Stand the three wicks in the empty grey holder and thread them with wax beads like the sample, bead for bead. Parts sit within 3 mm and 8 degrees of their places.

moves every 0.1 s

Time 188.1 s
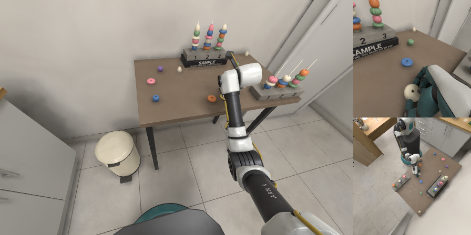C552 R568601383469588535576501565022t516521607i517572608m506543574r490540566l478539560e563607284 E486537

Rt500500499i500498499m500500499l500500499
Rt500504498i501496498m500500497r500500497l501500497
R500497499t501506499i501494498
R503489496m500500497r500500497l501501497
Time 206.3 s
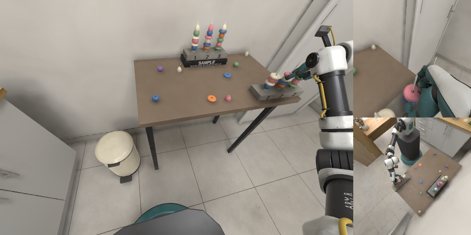C552 R630576374472588538580500559031t515515608i516579608m506544572r490540563l479539557e609575272 E486537

R499484498r500500502
R498474498m500500501r500500502l500500502
R497469497
R495467497500499500500
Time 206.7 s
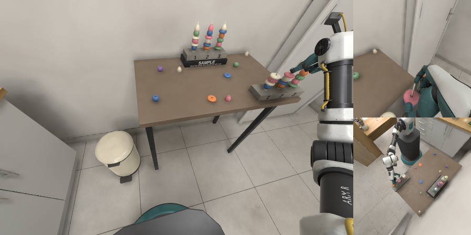C552 R629566374472588538580500560031t516515608i516579608m506544574r490540566l478539559e606573276 E486537

R492467497
R488468499501498500500
R482471503501498500500
R477478508500498500500
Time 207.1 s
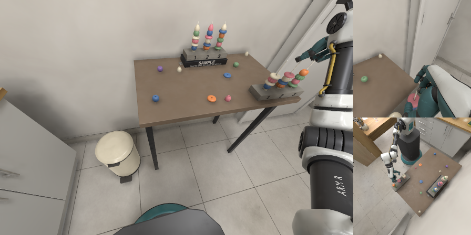C552 R624555375471588538579500562031t516515608i516579608m506544574r490540566l478539560e600570285 E486537

R470485515500498500500
R465496522500497500500
R461506527499498499500
R459516528499498499500
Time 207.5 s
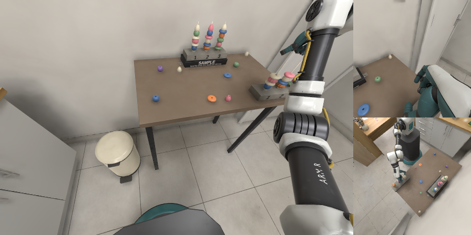C552 R613554383470588536577500564031t516515608i516579608m506544574r490540566l478539560e586569296 E486537

R459524527
R462531524
R465536521
R467538518
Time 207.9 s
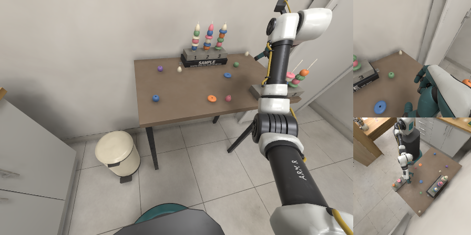C552 R596568394470589535576500565031t516515608i516579608m506544574r490540566l478539560e574575300 E486537

R469541515
R471540512
R474537509
R479529507
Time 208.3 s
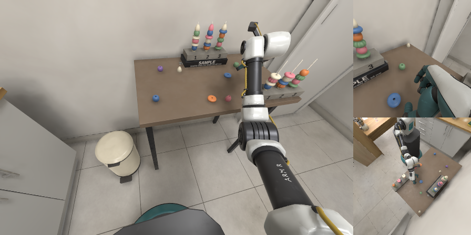C552 R586582399470589535576500565031t516515608i516579608m506544574r490540566l478539560e567584299 E486537

R485521504
R490513502
R495506500
R498502499
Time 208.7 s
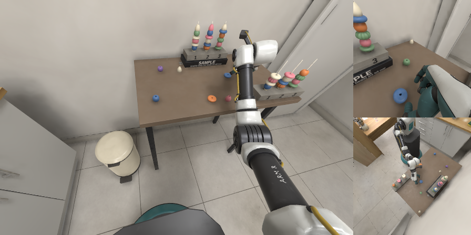C552 R582590401470589535576500565031t516515608i516579608m506544574r490540566l478539560e564587298 E486537

R499499499
hold
hold
hold
R495505504
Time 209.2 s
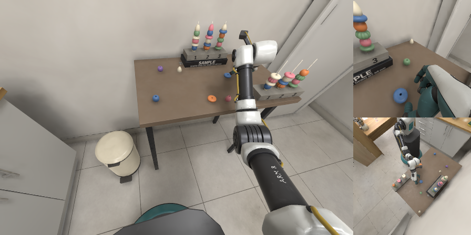C552 R582590401470589535576500565031t516515608i516579608m506544574r490540566l478539560e564588298 E486537

R490512509
R488519512
R489519511
R492517507
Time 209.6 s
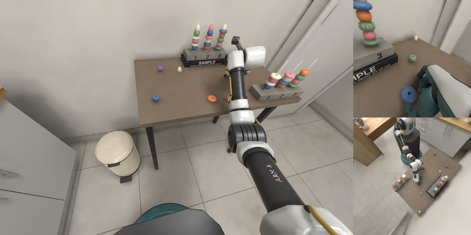C552 R579597405470589535576500565031t516515608i516579608m506544574r490540566l478539560e560588299 E486537

R495513504
R498508501
R499503499
hold
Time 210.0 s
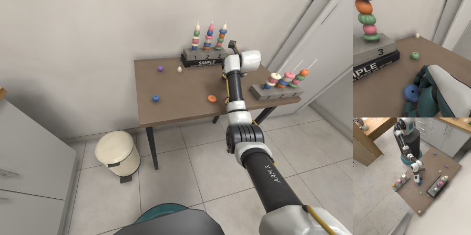C552 R577601407470589535576500565031t516515608i516579608m506544574r490540566l478539560e559588299 E486537

R499498499
R499498499
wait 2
Rt500505499i500495500
hold
Rt500504499i500495500
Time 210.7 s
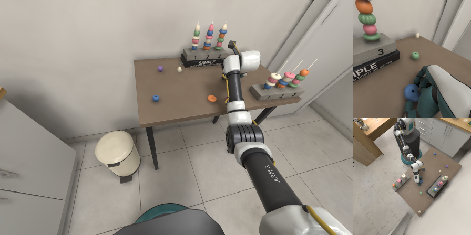C552 R577601407470589535576500565026t516518607i516575608m506544574r490540566l478539560e559589299 E486537

Rt501504500i501495500
Ri501495500
Rt500499500i500499500
Rt499501499i500498499m500500499r500500499l501500499
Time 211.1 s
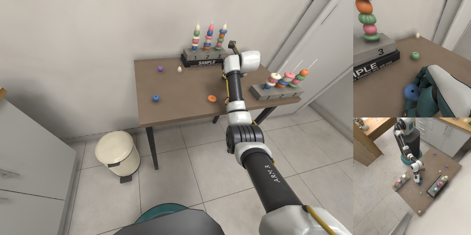C552 R577601407470589536576500565023t517520607i517572608m506544574r490540566l478539560e559589299 E486537

Rt499504498i500496498m500500497r500500497l501500497
Rt500506498i501494497
Ri501495498m500500497r500500497l501500497
R502492498t500506499i501493498m500500497r500500497l501501497
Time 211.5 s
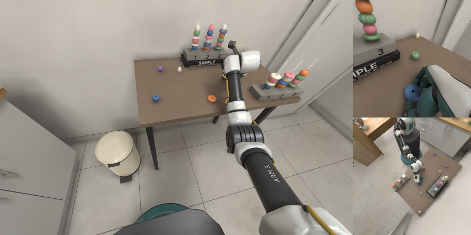C552 R577601407470589535576500565022t516521606i517571607m506544571r491540563l479539557e559589299 E486537

R507482497m500500497
R516470496m500500497r499500497l500500498
R526462494t501506498m500500497r499500497l500500498
R534457492499501499500
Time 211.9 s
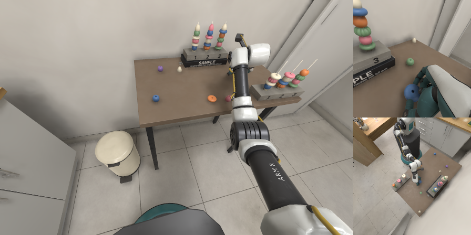C552 R583592406470589536576500565021t516521607i517571607m506544567r490540560l479539554e562584300 E486537

R539455490m500500497r500501498l500501498
R541456489
R542458487499500499500
R543459485m500501498r500501499l500501499
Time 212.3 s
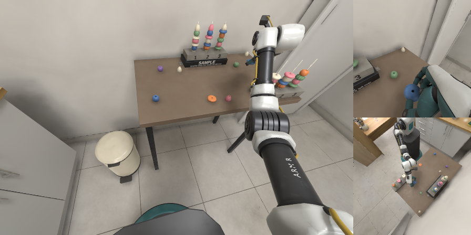C552 R597578403471589535577500564021t517521607i517571607m506544565r490541558l479540552e570573302 E486537

R544460483500501499500
R545463481
R546465478500501500500r500501499
R545468475500501500500
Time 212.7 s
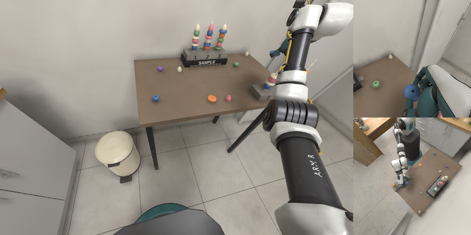C552 R617562395472590534577500563021t517521607i517571607m506545563r490542557l478541551e579561301 E486537

R546471472
R546475469501501500500
R547479467501502501500
R545485467502503501500
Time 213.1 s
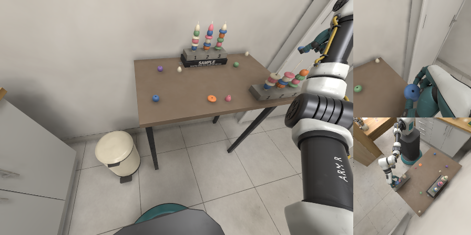C552 R633553385472589535578500562021t517521607i517571607m506545563r490542556l478541551e589554297 E486537

R543492469502503501500
R536500473
R526504480500501500500
R516505487500501500500
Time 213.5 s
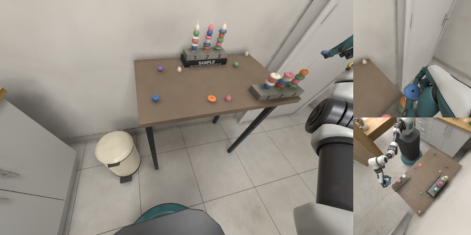C552 R650552374472588538580500560021t517521607i517571607m506545563r490542556l478541551e597552291 E486537

R507503492
R502501496
hold
hold
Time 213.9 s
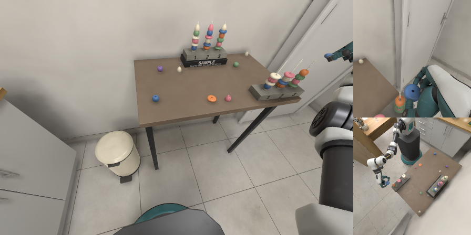C552 R653553372472588538580500559021t517521607i517571607m506545563r490542556l478541551e598553289 E486537

hold
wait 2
R497498497
hold
hold
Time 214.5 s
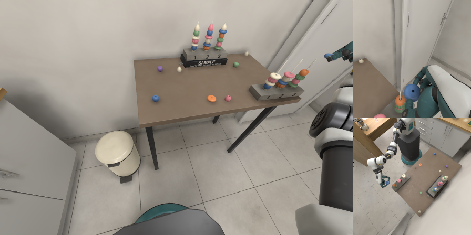C552 R652553372472588538581500559021t517521607i517571607m506545563r490542556l478541551e599554289 E486537

hold
R494498503
R489499509
R486501513
R487503511
